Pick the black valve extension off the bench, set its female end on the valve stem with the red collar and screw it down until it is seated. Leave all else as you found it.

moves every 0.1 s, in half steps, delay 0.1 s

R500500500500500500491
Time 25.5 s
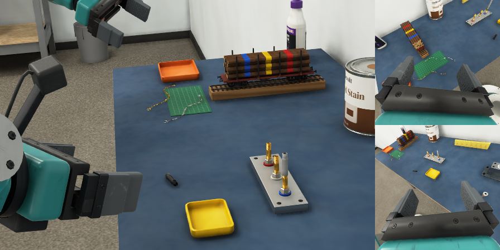C523 R473572396560540569575503433094 L467575565581549469451528417094

R504506518498494500500
R508514545497486503486
R514520571495478503500
R516524587493470504491
R518528596490466502500
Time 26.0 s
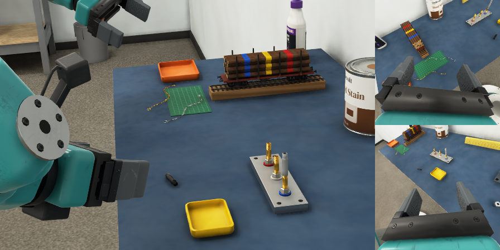C523 R475576410547544576584502446068 L467575565581549469451528417094

R518530598490466502490
R518530598490468502500
R518530596492468502491
R518530596492468500500
R517532594489468498491
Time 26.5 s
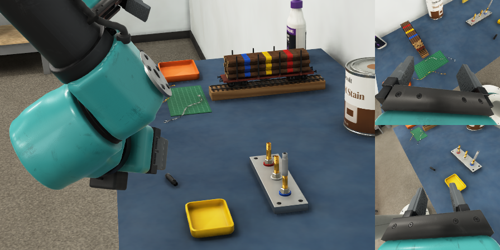C523 R480585437521551583597500475050 L467575565581549469451528417094

R517534594489466498500
R517536594489466498490
R515538591487464499500
R515542591485462499500
R511546586483460498500
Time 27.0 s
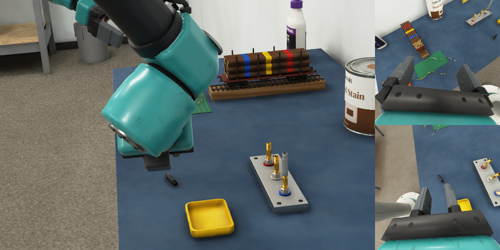C523 R484595463493560579599498510032 L467575565581549469451528417094

R509552576481454496500
R505548556481458496500
R500540535483466498500
R499524515489480498500
R501510504496492501500
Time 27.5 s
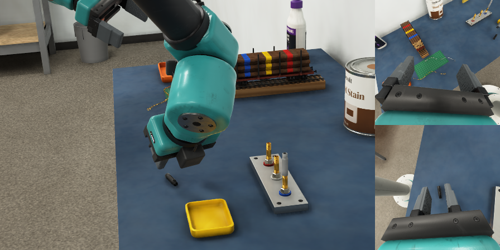C523 R485607476470572563590500543032 L467575565581549469451528417094

hold
hold
R498504500500500500496
R495518505500502500500
R494534512500504500492
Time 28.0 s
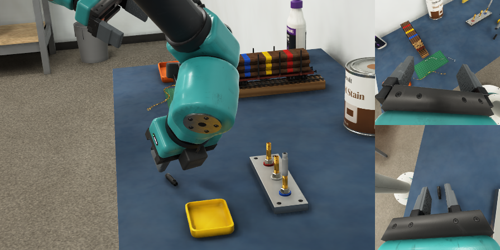C523 R485608477469572563590500544028 L467575565581549469451528417094

R494534510
R495524507500500500496
R499516504
R500508502
R500502500
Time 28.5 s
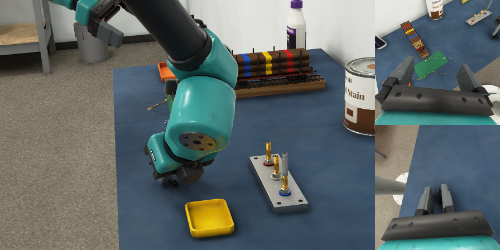C523 R484614478470572563590501543020 L467575565581549469451528417094

R500502500500500498480
hold
hold
hold
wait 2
R500484502493492489500
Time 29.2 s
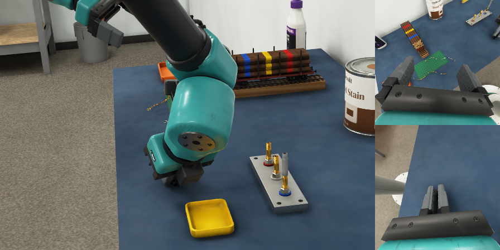C523 R484615478470572562590500543008 L467575565581549469451528417094

R503468503484486477500
R509458504478480468500
R515456503475474463500
R521458503474472459500
R528462504474472457500
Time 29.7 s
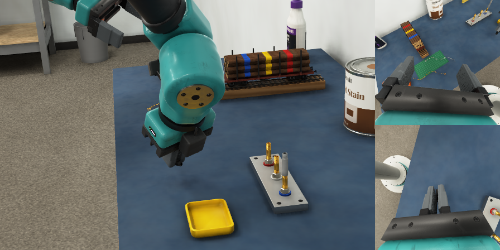C523 R487605479482588545579486560008 L467575565581549469451528417094

R534468505476472456500
R538472504478472458500
R544476502479470460500
R548480503480468459500
R550486503483468461500
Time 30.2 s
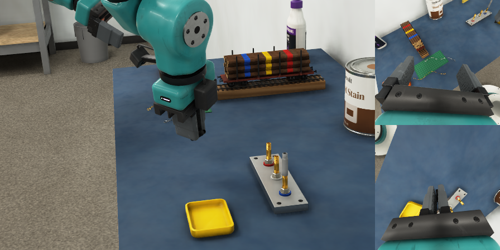C523 R497597480509597523550475583008 L467575565581549469451528417094

R550490503483468463500
R549496501486470466500
R549498501489470468500
R545502500489470470500
R545504500489470470500
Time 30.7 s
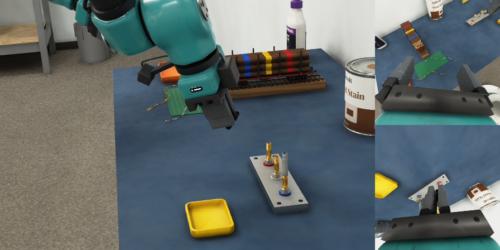C523 R510595481535592517515477596008 L467575565581549469451528417094

R541506499489470472500
R537508500489470472500
R533510499491470471500
R528514498491468471500
R522514497491468469500
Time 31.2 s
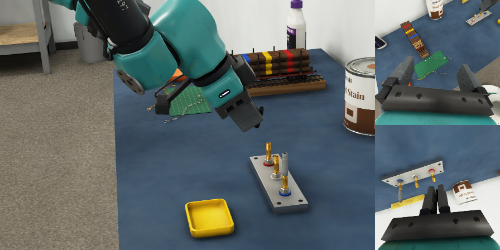C523 R520597481553582521481487597008 L467575565581549469451528417094

R518514498493468469500
R512514497494474475500
R505512497496480482500
R504506499498488490500
hold
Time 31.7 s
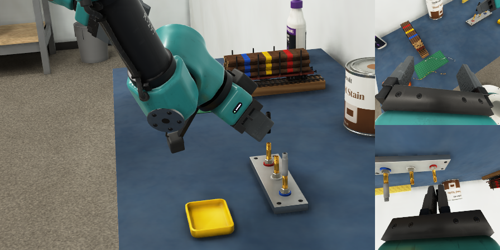C523 R523600481564570531457500590008 L467575565581549469451528417094

hold
hold
R498508498
R497514497
R500516498
R500514500
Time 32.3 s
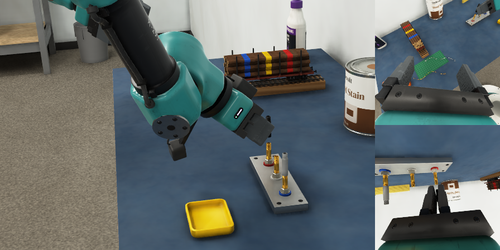C523 R523602481565570531456500590008 L467575565581549469451528417094

R500510500
R500506500
R500504500
R500504500
R500506500
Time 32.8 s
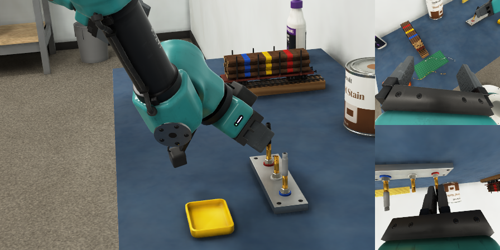C523 R523604481565570531456500590008 L467575565581549469451528417094

R500506500
hold
hold
R500504500500500500515
hold
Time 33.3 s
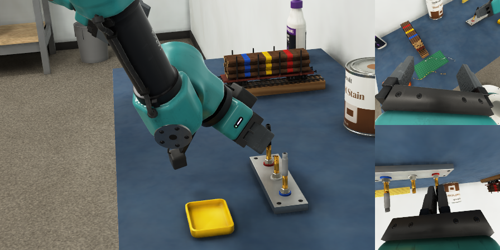C523 R523605481565569531457500590010 L467575565581549469451528417094

hold
hold
R500496500494498501509
R500488500487494505500
R500482500479488509500
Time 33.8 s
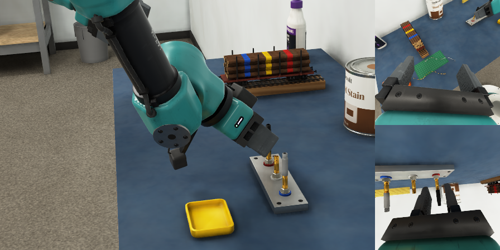C523 R523604481563572529455504589032 L467575565581549469451528417094

R500478500476484510500
R500480502476484510500
R502482502475484508500
R502484502475482508500
R502488500477482509500
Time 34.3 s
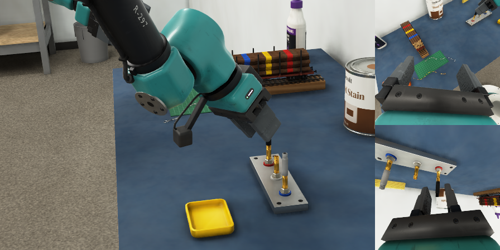C523 R524599481552582521440518578032 L467575565581549469451528417094

R502490500479482509500
R502492502479480507500
R500494502477480509500
R502498502478480511500
R502500502478480511500
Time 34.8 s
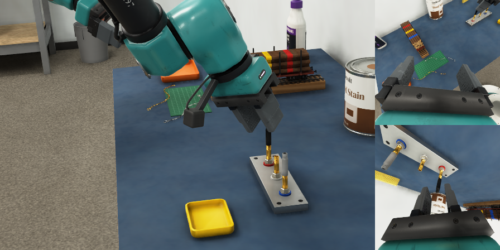C523 R524597481541590514424526560032 L467575565581549469451528417094

R502502500478478513500
R502504502480476519500
R502508502483476522500
R500510502483472526500
R502514500483468533500
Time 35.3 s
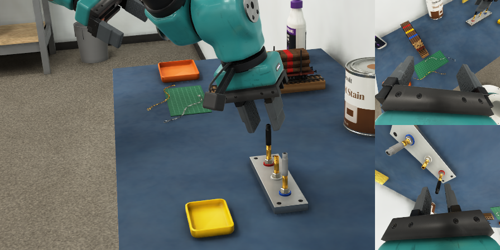C523 R525598481522597505409519536032 L467575565581549469451528417094

R500514502487468534500
R500514500492474528500
R500510500494482520500
hold
hold
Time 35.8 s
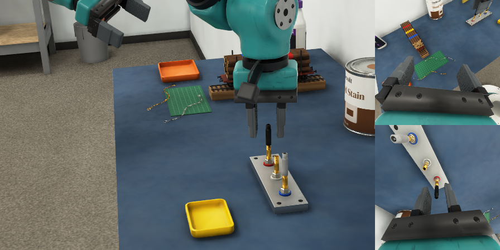C523 R525601482500600500401500516032 L467575565581549469451528417094

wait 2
R502504498500500500493
R502508498500500500486
R502508500
hold
R502502500
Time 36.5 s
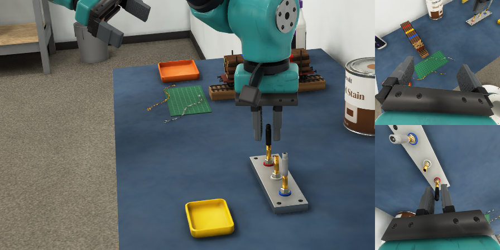C523 R525603481500600500401500516018 L467575565581549469451528417094

R500502500500500500482
R500500500
hold
hold
R500500500500506500500
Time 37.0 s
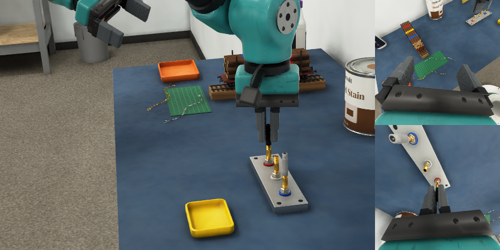C523 R525603481500600500401500516008 L467575565581549469451528417094

R500500500500544500500
R500500500500582500500
R500502500500600500500
R500502500500602500500
R500502500500602500500
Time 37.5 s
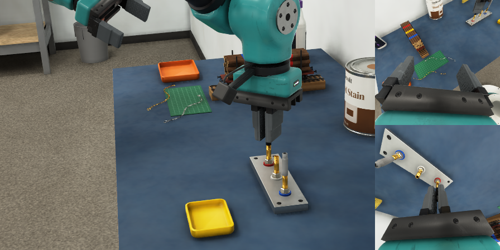C523 R525603481500600500429500571008 L467575565581549469451528417094

R500502500500602500500
R500502500500602500500
R502502500500602500500
R502502500500602500500
R502502498500602498500
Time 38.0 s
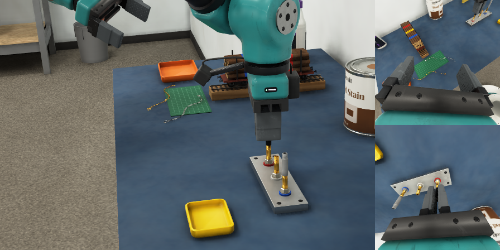C523 R525603482499600500519500598008 L467575565581549469451528417094

R502502498500602498500
R502502498500604500500
R502502498500602500500
R500500498500602500500
R500502498500604500500
